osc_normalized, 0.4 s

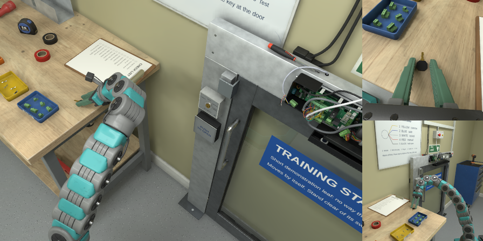R 592 -51 914, 34 71 -62, 90 -43 0, 27. Camera -245 -322 1838, 61 -8 -79, -9 -100 4

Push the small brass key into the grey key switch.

[0.000, 0.000, 0.000, 0.000, 0.000, 0.000, 1.00]
